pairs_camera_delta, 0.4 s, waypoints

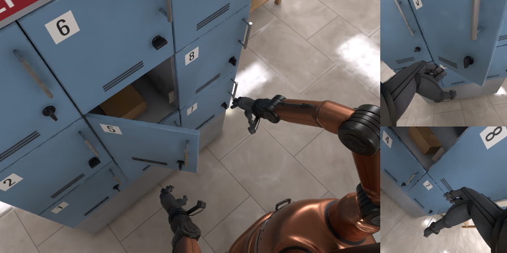R 196 -43 1223, 1 41 91, -64 -70 32, 81, tips 13 -10 103, 18 89 104, 3 90 105, -11 90 102. L -41 233 1124, 29 -12 95, 85 49 -20, 42, tips 13 -14 104, 18 -67 105, 4 -69 105, -10 -71 102. Camera 2059, -1 -41 -91

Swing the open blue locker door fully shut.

R: position x=+0 y=+0 z=+0 | L: position x=-3 y=-35 z=+27 rotation rx=+12.8 ry=+5.5 rz=-11.2 grip=+6 thumb thumb_x=-1 thumb_y=+5 thumb_z=+0 index index_x=+0 index_y=-3 index_z=+0 middle middle_x=+0 middle_y=+0 middle_z=+0 ring ring_x=+0 ring_y=+0 ring_z=+0
